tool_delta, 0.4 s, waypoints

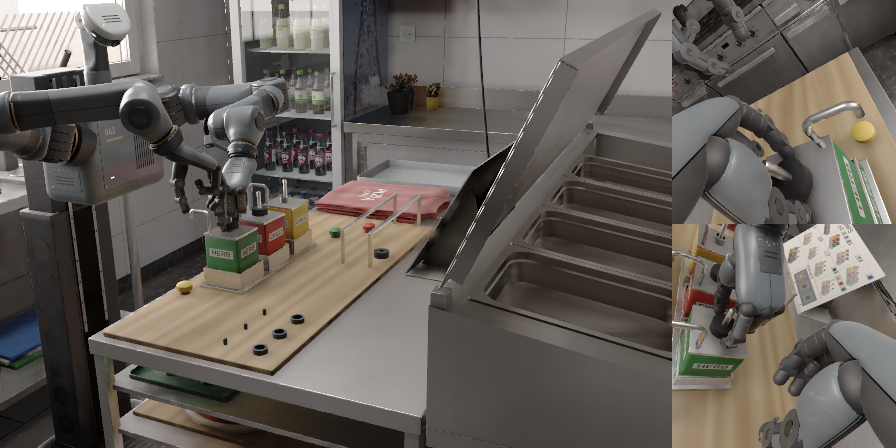R -278 415 1427, -3 100 -1, 88 3 48, 36, tips 17 21 124, 26 73 125, 6 73 125, -13 40 66. L -236 492 1559, 0 100 1, 15 -2 99, 26, tips 16 -17 124, 26 -74 125, 6 -44 65, -13 -41 58. Base. Camera 649, -1 31 95, 100 2 0

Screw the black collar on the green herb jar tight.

R499500500500500500501t500501500i500500500m500500500r500500500 L500501500500500409501t500501500i501498500m500501509r500501507 B500500500
